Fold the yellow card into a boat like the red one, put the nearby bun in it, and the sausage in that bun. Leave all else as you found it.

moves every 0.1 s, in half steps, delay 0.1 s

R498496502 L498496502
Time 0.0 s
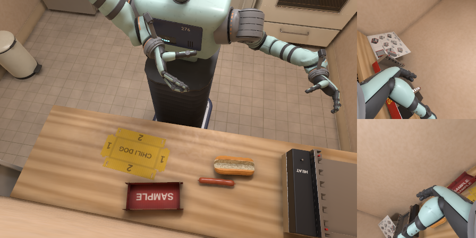C564 R503622344596492473476531408080t513490603i518589604m503590605e419570398 L614661344432484429428499569081t513510603i518411604m503411605e588696447

Lm500501500
R498498504 Li498500500m500516499
Li496500500m500537488
Li496500500m501548468
Li497500500m502537463
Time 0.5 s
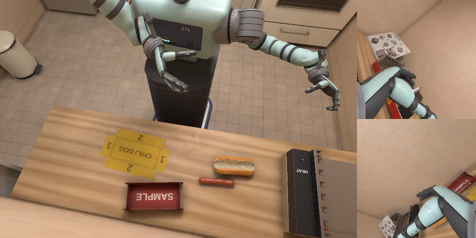C564 R503622344596492473476531408080t513490603i518589604m503590605e419570398 L614661344432484429428499569074t513510603i515411604m503436600e588696447

Lm502518471
Lm501505487
Lm500502494
Lm500500496
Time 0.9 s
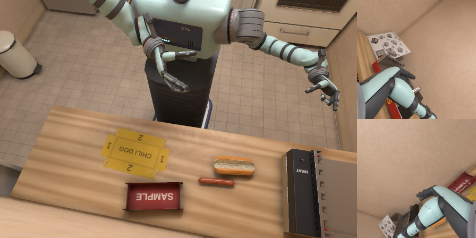C564 R503622344596492473476531408080t513490603i518589604m503590605e419570398 L614661344432484429428499569061t513510603i513411604m505463566e588696447

Rm500499500
Ri498500500m500484499
Ri496500500m500463488
Ri496500500m501452468
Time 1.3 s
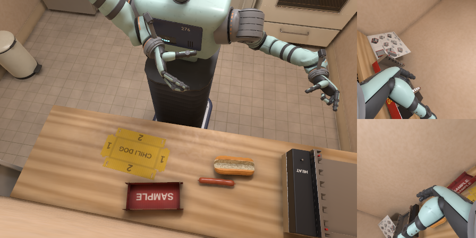C564 R503622344596492473476531408080t513490603i517589604m503581605e419570398 L614661344432484429428499569061t513511603i513411604m505463563e588696447

Ri497500500m502463463
Rm502482471
Rm501495487
Rm500498494
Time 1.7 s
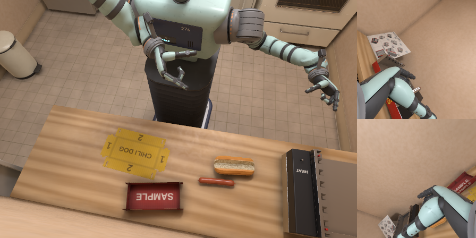C564 R503622344596492473476531408061t513490603i513589604m505537568e419570398 L614661344432484429428499569061t513511603i513411604m505463563e588696447

Rm500500496
R495500489512504485500t500506501i499495501e481522476 L478502495499504492500t500494501i499505501
R491504471530512463500t500509500i499490498e465542454 L445510486496512479500t500491500i499510498
R487508458544516449500t500512495i500488494 L424516475493518471500t500489495i500512494
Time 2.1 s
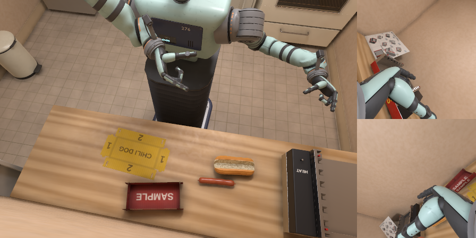C564 R503622343594486469477540411056t513492604i513586605m505537563e418572396 L611662343429486431430503571057t513508604i513414605m505463563e587697446

R483510456547516445500t500513488i500487487 L421518473494520469500t500487489i500513488
R481512458546518447500t500512487i500489488 L422516475495520469500t500488487i500511488
R479514459544520447500t500507494i500498499 L422516479495518469500t500492494i500502499
R476516461544520447500t500506499i501494499m500500498 L422516479494518469500t500493499i501505499m500500498
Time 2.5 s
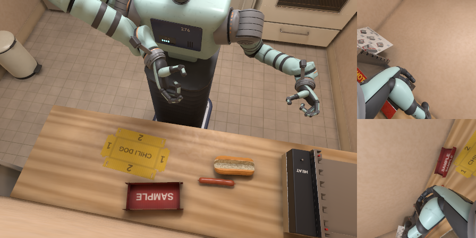C564 R498625331578465448490575434032t513508593i513569593m505537563e411582387 L593667337419501442443521580033t513492594i513431593m505463563e585702441

R472520463544520447500t500499499i501499498m500500499 L422516477494520469500t499501499i500501498m500500499e512502483
R468524460544522447500t500502499i501497499 L420516477495520469500t500498499i500502499e520498482
R466526462544522447500t501510497i501492498m500500498 L420518477495518469500t501491497i501507499m500500499
R464530464542524447500t500501498i500501499m500500501 L420518477494518469500t500500498i500499499m500500501
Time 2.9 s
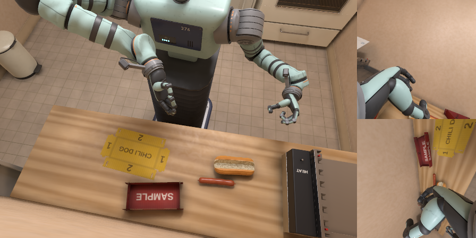C564 R492630321551460424517591463029t513510592i514567593m505537562e406591380 L575672332413518453462536585029t513489593i513432593m505463562e586704436

R460532465542526447500i499502498 L420516477495520469500t500498499i500502498m500501500
R457534469542526447500 L422516477496520467500t500503499i500497498m500500501
R457536471540526446500e472540497 L422516479494518467500t500502499i500498499e510512451
R455540473540526446500 L420516477494518469500e502514444
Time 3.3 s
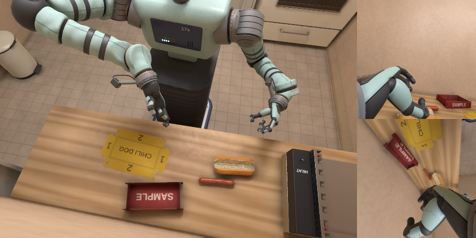C564 R482638313520473406550586486028t513512591i513567591m505537562e400602378 L558677326414537465484547587026t513487591i513434592m505464562e588706428

R452544476540528448500 L420516477495518469500e505512438
R450546480540530448500 L420516477495518469500e506510434
R448548482540530448500 L418516476495518469500e502510428
R448548484540530448500 L418516476495518469500e497508423
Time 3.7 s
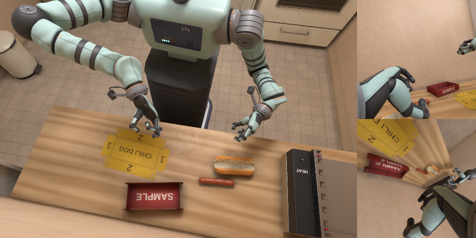C564 R470650307492502400578562495028t513511591i513568591m505537562e393611378 L540682321421555474508551586028t513488590i513432591m505463562e588709415

R449550488540532448500 L420516477495518469500e491506420
R448552494538534448500 L420518477495518469500e485504418
R446554496538534450500 L420518477494518469500e482500415
R444554500538536450500 L418516478494518469500e476496415
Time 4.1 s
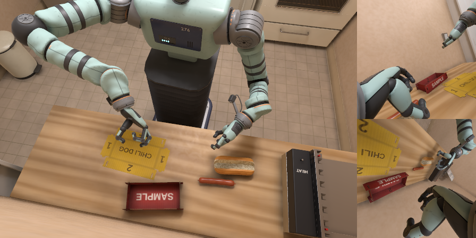C564 R458663304476538410595529487028t513511591i513568591m505537562e387620380 L523687316433572482531550581028t513488590i513432591m505463562e586711398

R443554504536538450500 L418516476495518469500e470492414
R445556508536536450500 L418518476495518469500e464488413
R443556509536538450500 L418518476495518469500e457486417
R442556513536540452500 L418518476495518469500e451482420
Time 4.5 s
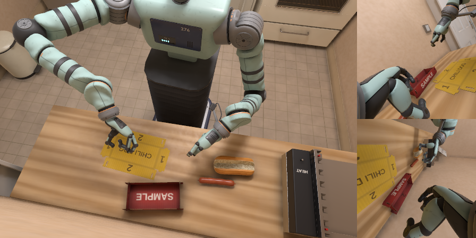C564 R446677305475570433593498464028t513511591i513568591m505537562e380628386 L505692310449585487553543573028t513488590i513432591m505463562e579709379

R442556515536540452500 L418518478494518469500e446478423
R441554519534542452500 L420516479493518471500e444476429
R441554523534542452500 L424516479495518471500e441474435
R440552527534542454500 L430516482497516473500
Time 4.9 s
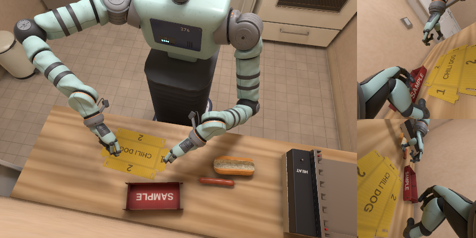C564 R433691310489592462572481434028t513511591i513568591m505537562e374634393 L488697305468594489572532562028t513488590i513432591m505463562e568705363

R442550530531542455500 L435514484497514477500
R457536521522532468500 L453508489496510483500
R481516512512516485500 L477502493497506492500
R497502506 L494500497
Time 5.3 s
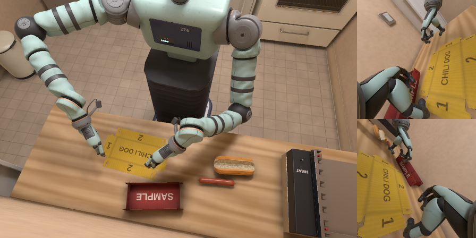C564 R423701315509598481546479414028t513511591i513568591m505537563e370638401 L476701302482598488581521554028t513488590i513432591m505463562e557699353

R504498502 L502498500500500500500
hold
hold
hold
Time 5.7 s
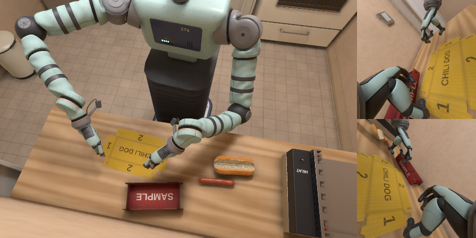C564 R423701315510598482545479413028t513511591i513568591m505537563e370638401 L475701301483598488582521554028t513488590i513432591m505463562e556699352

hold
hold
R506494503 L504494502
hold
R504494502
